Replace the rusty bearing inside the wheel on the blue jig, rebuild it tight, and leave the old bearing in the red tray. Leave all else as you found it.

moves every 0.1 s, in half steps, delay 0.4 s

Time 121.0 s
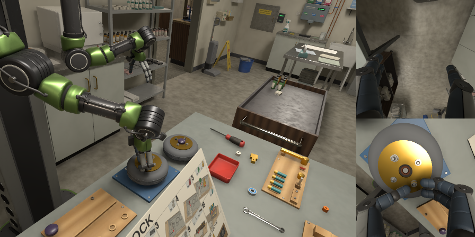C530 R485641406503600500540499408017t500482629i512517630m488516630e409558394 L461612556509599510421501561126t500575645i512426647m488426647e401577492

R496498498
hold
Rt500505500i500495500m500495500
hold
Rt500505500
Rt500505500i500495500m500495500
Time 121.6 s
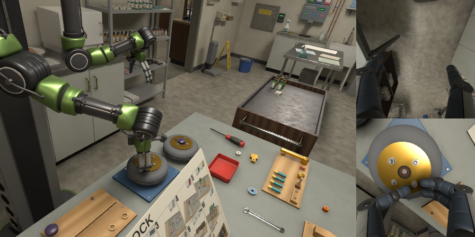C530 R485641406502600500533500406017t500482629i512517630m488516630e407560393 L461612556509599510421501561126t500575645i512426647m488426647e401577492

Rt500505500i500495500m500495500
Rt500505500i500495500
Rt500499500i500498500m500495500
Rt500501499m500501500
Rt500503498i500498498m500499499
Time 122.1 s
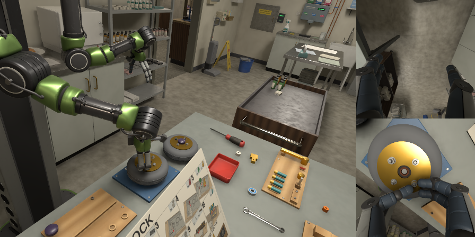C530 R485641406502600500533500406007t500487629i512512630m488511630e407560393 L461612556509599510421501561126t500575645i512426647m488426647e401577492

Rt500505498i500497498
R498498500498490498500t500504498
R500500498496448496500
R500500496496402494500t500503498i500496498m500498499
R502498494495370492500t500504498i500495498
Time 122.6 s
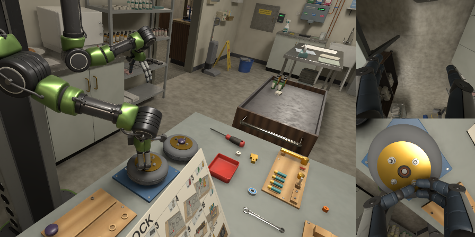C530 R485641406502600500533500406001t500490629i512509631m488507630e407560393 L461612556509599510421501561126t500575645i512426647m488426647e401577492

R502498496493358492500
R504498498490356493500
R502498500488354497500t500505498i500494497m500499500
R502498500488354499500
R502498502488354501500
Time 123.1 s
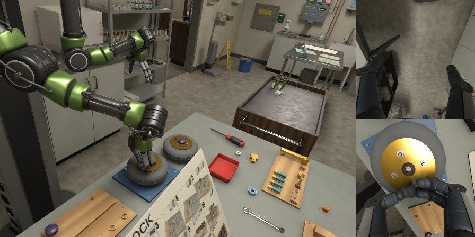C530 R486641405506600500571496430000t500491628i512510631m488506629e414554395 L461612556509599510421501561126t500575645i512426647m488426647e401577492

R502498504488354503500
R502498506488354505500
R500498506490354507500
R500500506492356507500
R498500506492356507500t500505497i500493496m500499499
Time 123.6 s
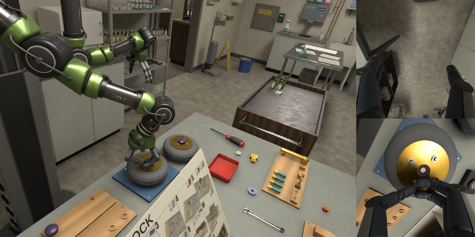C530 R487641405509600502595491528000t500492629i512510631m488505629e421547402 L461612556509599510421501561126t500575645i512426647m488426647e401577492

R496500506494354506500
R492500505496354502500
R492498505498354500500
R490498503500354498500
R490498501500356498500
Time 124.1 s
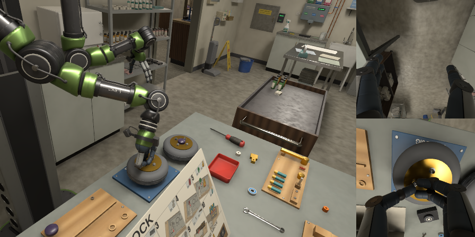C530 R488640407501600502521498598000t500492629i512510631m488504629e411556407 L461612556509599510421501561126t500575645i512426647m488426647e401577492

R490498499500362496500
R490498499500372496500
R492498498500404494500
R496498498
R498498498502478496500
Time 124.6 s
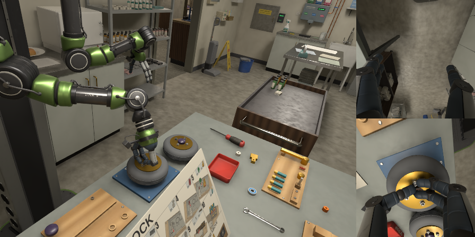C530 R487640408497600500424498565000t500492629i512510631m488504628e391568404 L461612556509599510421501561126t500575645i512426647m488426647e401577492

hold
Rt500503498i500494497m500501501
Rt500502499i500495497m500502501
R498498498500502500500t500501500i500497499m500501501
R496498498500506500500i500499500m500499500
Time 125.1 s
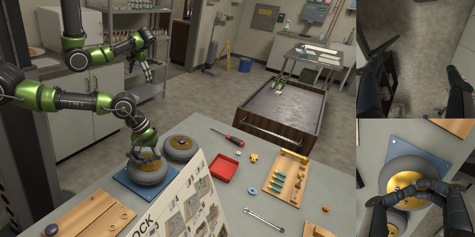C530 R486640408500600499400500508000t500492629i512510631m488504628e384572400 L461612556509599510421501561126t500575645i512426647m488426647e401577492

R498498498500520500500t500499500i500501500m500500499
R498498498500554500500t500497500i500503500m500502499
R500498498500590500500t500496500i500505500m500504500
R502496498500618500500t500494500i500506500m500507501
R506496498500632500500t500491500i500505499m500509501
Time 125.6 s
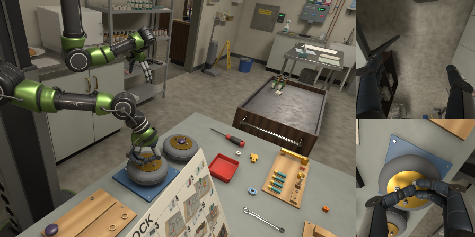C530 R486640408500600500400500509000t500492629i512510631m488505629e384572400 L461612556509599510421501561126t500575645i512426647m488426647e401577492

R506496496500640498500m500508501
R506496494498642498500t500496500m500506501
R504496494500642498500i500501500
R500498492500642496500m500502501
R498500492502642494500
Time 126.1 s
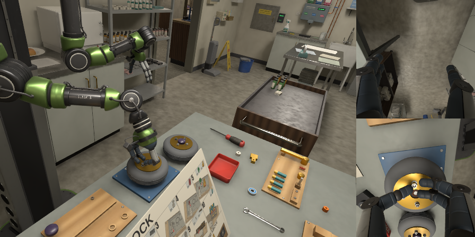C530 R487640408499600501425499566010t500485629i512515631m488511629e390569403 L461612556509599510421501561126t500575645i512426647m488426647e401577492

R495502490502638494500
R495500492502600496500
R494498494502554498500
hold
hold
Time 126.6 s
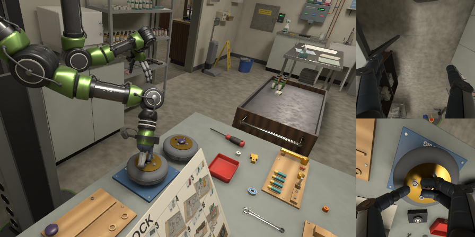C530 R488640407502600501520498598018t500481629i512517630m488517630e409557407 L461612556509599510421501561126t500575645i512426647m488426647e401577492

hold
hold
Rt500505500i500495500m500495500
hold
hold
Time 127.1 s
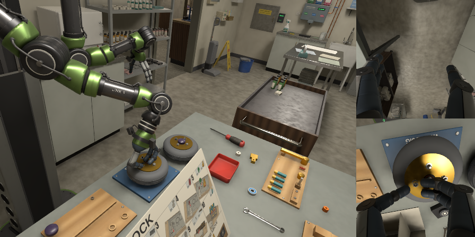C530 R488641406505600501560496580018t500481629i512517630m488517630e416551407 L461612556509599510421501561126t500575645i512426647m488426647e401577492

Rt500505500i500495500m500495500
Rt500505500i500495500m500495500
Rm500495500
Rt500505500i500501500m500495500
Rt500501500i500499500m500500499
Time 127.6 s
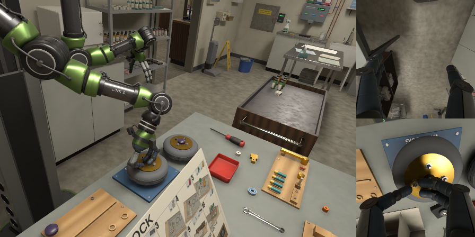C530 R488641406505600501559496580009t500486629i512513630m488513630e416551407 L461612556509599510421501561126t500575645i512426647m488426647e401577492

Rt500501498i500497498m500500499
Rt500501498i500495498m500500499
R498500500498482500500t500502498m500499499
R498498504498442502500t500503499m500498500
R498498506496404506500
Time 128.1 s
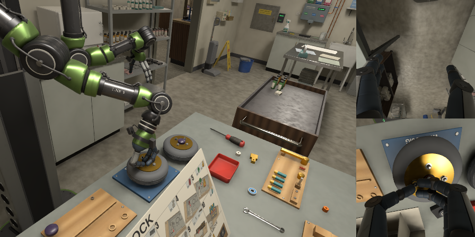C530 R488640406505600501559496580000t500491629i512511631m488506630e416551407 L461612556509599510421501561126t500575645i512426647m488426647e401577492

R496498506496382506500t500503499i500496498m500498500
R496498506496374506500
R494498506498372504500t500504498m500499499
R494498504498372502500i500495497
R492498503498372498500
